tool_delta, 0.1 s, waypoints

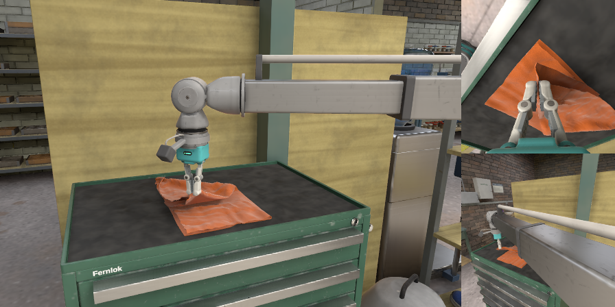R -77 254 683, 0 100 1, -92 0 38, 2. Camera 1306, 0 25 97, 100 0 0

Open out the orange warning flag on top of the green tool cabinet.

R500500487500500500498
